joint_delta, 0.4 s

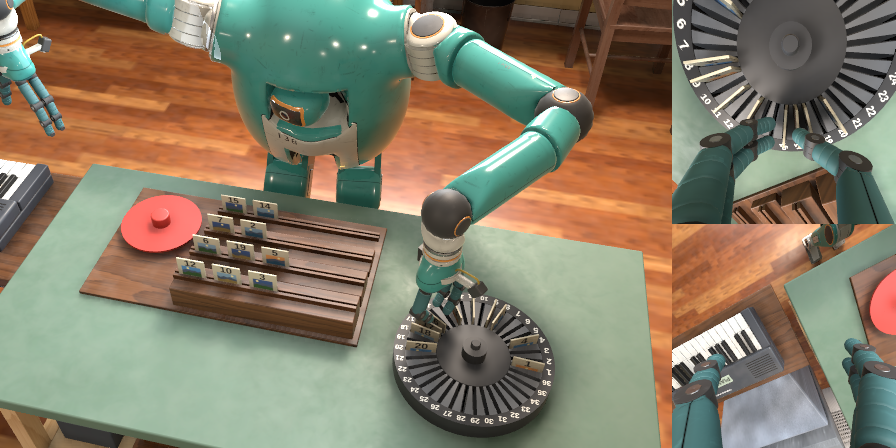R joints -48 83 90 114 -74 105 131, 272 -522 192, 0 0 -100, 48 88 0, 126, tips 0 -75 146, 12 74 147, -12 74 147. L joints 104 72 -74 92 -84 90 5, 548 282 71, -4 3 -100, 79 -62 -5, 18, tips 0 18 145, 12 -17 147, -12 -18 147. Torso joints 390. Base. Camera 1322 217 1039, -70 -9 -71, -14 99 0

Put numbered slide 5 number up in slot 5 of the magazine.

R500500500499500500499500i500500500m500500500 L547473522535528542633501t500502501i500500500m500500500 B500500500
